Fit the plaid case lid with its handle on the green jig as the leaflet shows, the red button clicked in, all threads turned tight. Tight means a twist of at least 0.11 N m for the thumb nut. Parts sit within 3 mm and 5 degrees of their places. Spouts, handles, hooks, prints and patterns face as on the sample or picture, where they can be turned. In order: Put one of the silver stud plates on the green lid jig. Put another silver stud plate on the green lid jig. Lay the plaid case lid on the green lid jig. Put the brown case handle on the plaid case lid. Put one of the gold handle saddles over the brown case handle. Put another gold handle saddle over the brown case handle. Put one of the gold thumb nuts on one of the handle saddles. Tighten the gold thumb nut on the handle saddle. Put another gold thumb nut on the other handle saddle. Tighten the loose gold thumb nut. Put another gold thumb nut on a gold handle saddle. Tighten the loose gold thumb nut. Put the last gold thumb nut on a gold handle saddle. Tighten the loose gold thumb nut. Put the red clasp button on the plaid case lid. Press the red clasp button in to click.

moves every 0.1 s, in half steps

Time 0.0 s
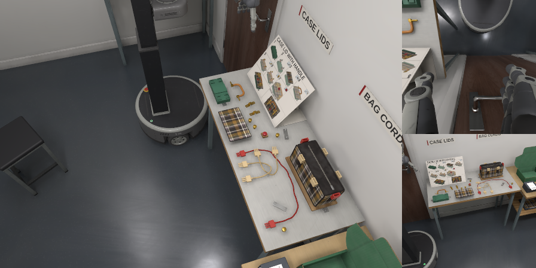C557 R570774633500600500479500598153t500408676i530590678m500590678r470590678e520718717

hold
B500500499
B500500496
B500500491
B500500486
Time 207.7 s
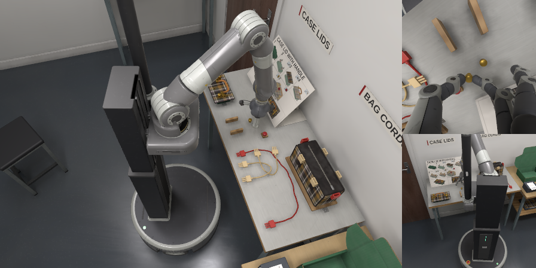C557 R571820480501600500527500596013t500480676i530598675m500517678r470598675e540660460

Rr500497501
hold
hold
R484494524500488500500
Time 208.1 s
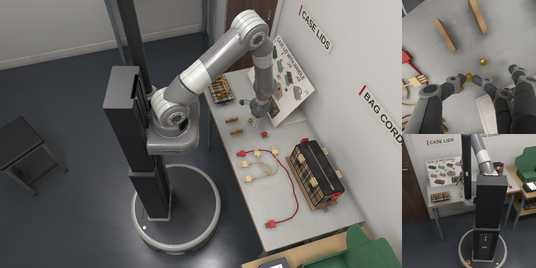C557 R571820481500600500526500597013t500480676i530595676m500517678r470595676e539659459

R467488551500476500500
R451484573500468500500
R442482585500462500500
R440482589498458500500
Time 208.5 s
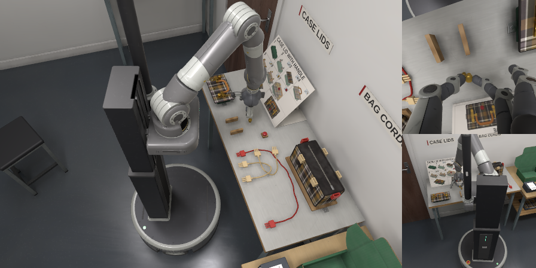C557 R559816497500600500500500600013t500480676i530595676m500517678r470595676e533657467

R442482589500458500500
R442484589500458502500e461496543
R442484589500458502500e463500543
R440486591500458500500e467502539
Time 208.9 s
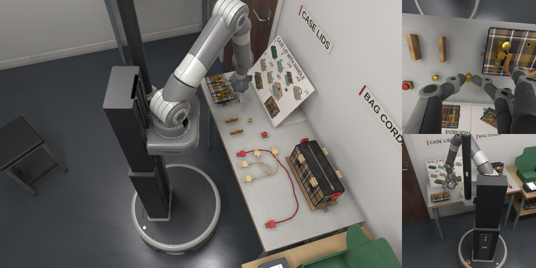C557 R546813518500600500467500594013t500480676i530595676m500517678r470595676e524656477

R438488591500458500500
R440490589502458500500
R440490589502458500500
R442490589500458500500
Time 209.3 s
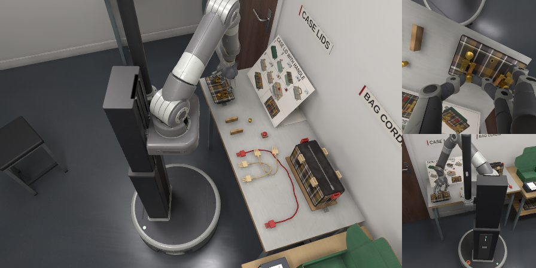C557 R534811535500600500442500581013t500480676i530595676m500517678r470595676e518658485

R440490591500458500500
R440494591502458500500
R444494585502460500500
R455496567500468500500
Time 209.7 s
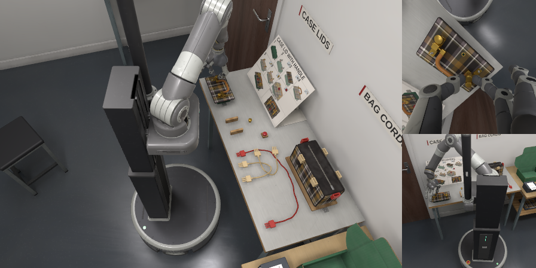C557 R521809555500600500419500558013t500480676i530595676m500517678r470595676e513663493

R467496549502478500500
R484498524502488500500
hold
hold
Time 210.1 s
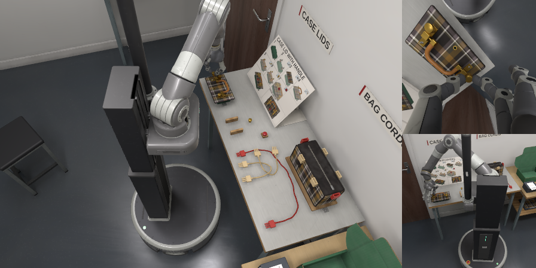C557 R517809562501600500413500549013t500480676i530595676m500517678r470595676e511666496

hold
R494516492
R490530484500500502500
R494530488
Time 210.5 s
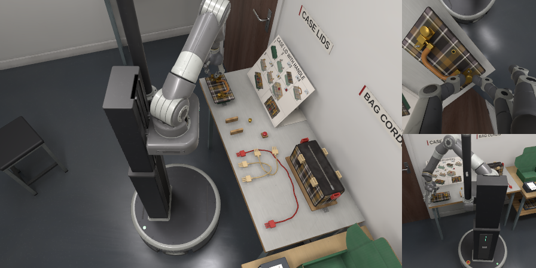C557 R516812560500600500413500549013t500480676i530595676m500517678r470595676e512667497

R500520496
R500514498
R498510498
R500506500
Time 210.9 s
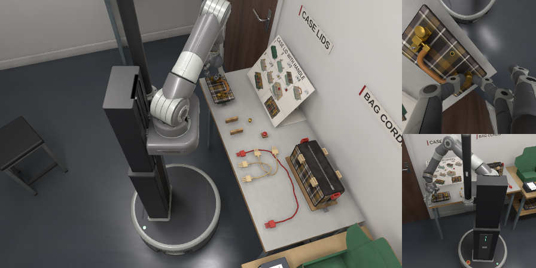C557 R515816560500600500413500549013t500480676i530595676m500517678r470595676e512669498

hold
hold
R500500500500546500500
R500500500500590500500
R500500500500604500500
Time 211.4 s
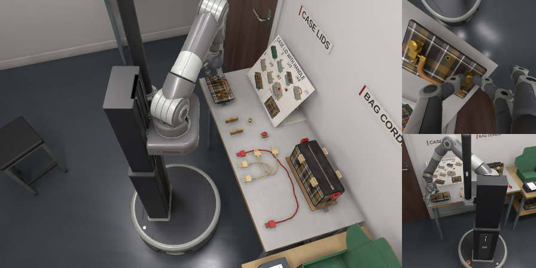C557 R516816560500600500435500576013t500480676i530595676m500517678r470595676e509668500

R500500500500604500500
R500500500500604500500
R500500500500604500500e454496519
R500500500500604500500
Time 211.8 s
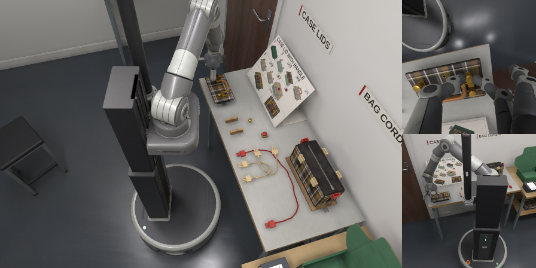C557 R516816560500600500510500600013t500480676i530595676m500517678r470595676e500667503

R500500500500598500500
R500500500500560500500
hold
hold
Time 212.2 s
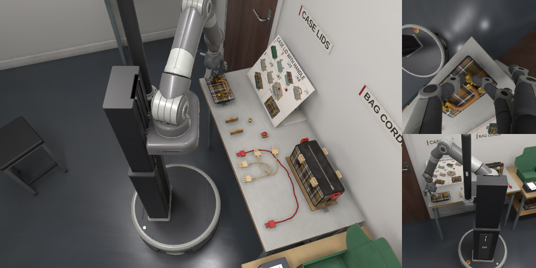C557 R516816560500600500554500584013t500480676i530595676m500517678r470595676e495667505

hold
R500498500500500500500t500505498m500493497
Rt500499500m500499500
R500496500t500498500m500501500
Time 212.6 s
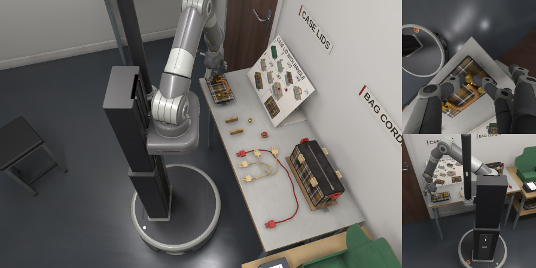C557 R516816560500600500554500584016t500479676i530595676m500518678r470595676e495667505

R500492500500492500500t500497500m500503500
R500494498500454500500
R500498498500414500500i500502499m500503500r500502499
R502502498500398500500i500515492r500515492
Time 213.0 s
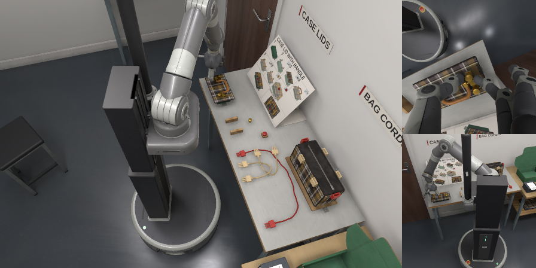C557 R516815560500600500512500599021t500477676i530596676m500521678r470596675e499666503

R500502500500394500500i500520488r500517491
R498500500500394500500i500520487r500516490
R500498500500394500500i500515489r500515489
R502500498500394500500i500510492r500512491
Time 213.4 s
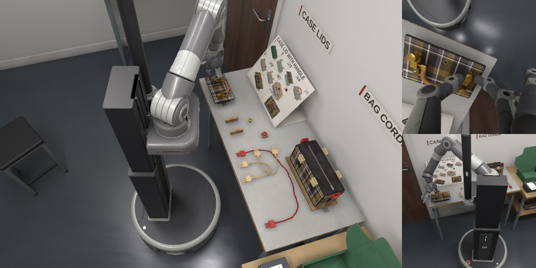C557 R516815560500600500435500576021t500477676i530620661m500521678r470618662e508667500

R502500498500396500500i500506495r500509493
R498500500500396500500
R498500500500396500500i500502498
R500500500500396500500r500501499e526510490
